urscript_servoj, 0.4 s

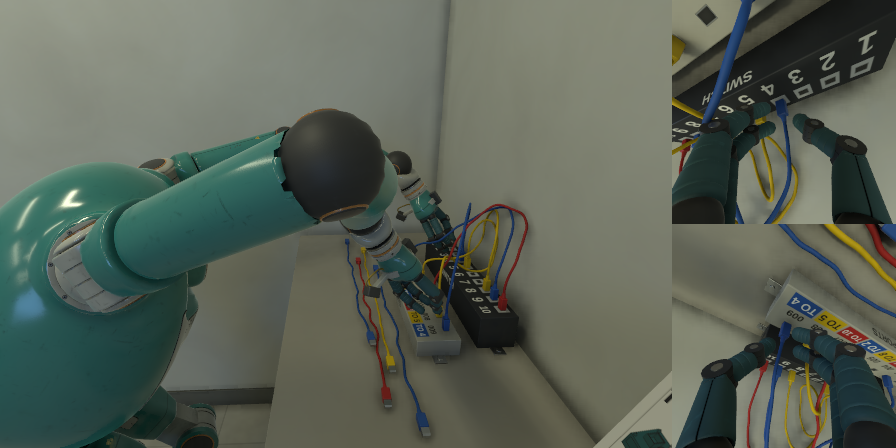R joints 144 71 -118 121 66 -61 -20, 576 -196 99, 57 -8 -82, -23 94 -25, 18, tips 0 -18 145, 12 17 146, -12 18 147. L joints 130 39 -103 58 -76 44 89, 768 23 122, 52 -29 -80, 68 71 19, 21, tips 0 18 146, 12 -23 149, -12 -17 146. Torso joints 355. Base. Camera 226 -723 479, 29 90 -33, 95 -31 -1
servoj([2.5198, 1.2395, -2.0570, 2.1168, 1.1521, -1.0590, -0.3477]) # right
rq_move(219) # right
set_thumb([0.000, -0.018, 0.145]) # right
set_index([0.012, 0.017, 0.146]) # right
set_middle([-0.012, 0.018, 0.147]) # right
servoj([2.2772, 0.6890, -1.7905, 1.0113, -1.3178, 0.7679, 1.5601]) # left
rq_move(212) # left
set_thumb([0.000, 0.018, 0.146]) # left
set_index([0.012, -0.023, 0.149]) # left
set_middle([-0.012, -0.017, 0.146]) # left
set_torso([0.355])
set_base([0.000, 0.000, 0.0000])

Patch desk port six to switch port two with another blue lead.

servoj([2.5851, 1.1742, -2.0282, 2.0371, 1.4771, -1.1366, -0.7274]) # right
rq_move(218) # right
set_thumb([0.000, -0.018, 0.146]) # right
set_index([0.012, 0.016, 0.146]) # right
set_middle([-0.012, 0.017, 0.147]) # right
servoj([2.4390, 0.8519, -1.7877, 1.2307, -1.2880, 0.9295, 1.5581]) # left
rq_move(215) # left
set_index([0.012, -0.019, 0.147]) # left
